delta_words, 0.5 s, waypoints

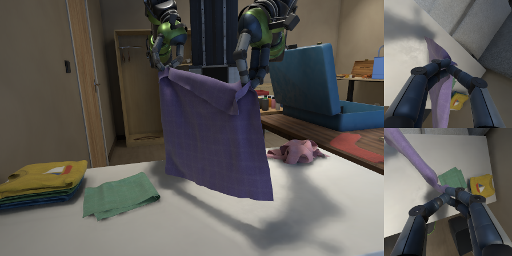R -82 -4 726, -24 86 -45, -95 -31 -8, 0, tips 0 -4 144, 12 3 146, -12 3 146. L 111 30 501, -22 91 -36, -66 -41 -62, 0, tips 0 5 145, 12 -3 146, -12 -5 147. Base. Camera 1149, -1 24 97, 100 4 0

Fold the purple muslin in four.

R left 2 down 7 away 1 tipnear 1t500521487i500483491m500482491 L right 1 down 15 near 3 tipaway 0t500477486i500518491m500520490 B500500500
